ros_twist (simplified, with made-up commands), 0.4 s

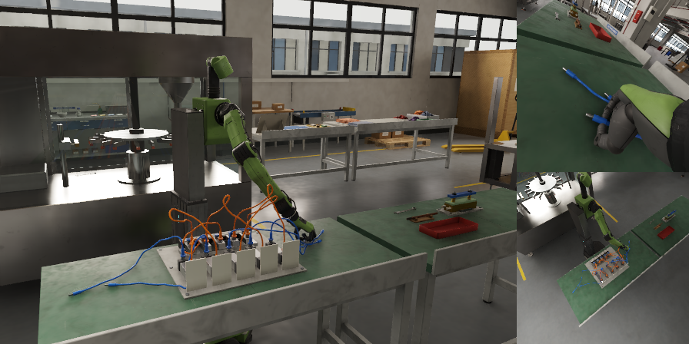R 215 -614 848, 10 11 -99, 76 -64 0, 2, tips 18 34 107, 19 60 108, 6 44 74, -10 40 66. Base. Camera -915 -2030 1629, 51 83 -24, 85 -52 1

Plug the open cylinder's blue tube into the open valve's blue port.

twist: {linear: {x: 0.000, y: 0.000, z: 0.000}, angular: {x: 0.00, y: 0.00, z: 0.00}}
gripper: {position: 0.000}
thumb: {thumb_x: 0.005, thumb_y: 0.050, thumb_z: -0.034}
index: {index_x: 0.010, index_y: -0.051, index_z: -0.036}
middle: {middle_x: 0.000, middle_y: 0.000, middle_z: -0.009}
ring: {ring_x: 0.000, ring_y: 0.000, ring_z: -0.008}
cmd_vel: {linear: {x: 0.000, y: 0.000}, angular: {z: 0.000}}
